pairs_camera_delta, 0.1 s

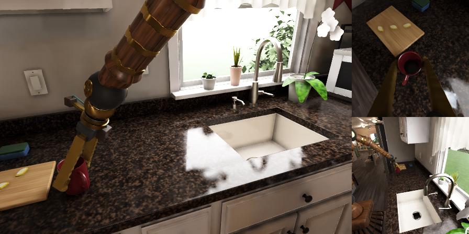R -317 172 680, -47 74 48, 27 -40 88, 84. Camera 696, -3 -91 -41

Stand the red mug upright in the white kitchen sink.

position x=+0 y=-11 z=-4 rotation rx=+0.1 ry=+0.0 rz=-0.1 grip=-9
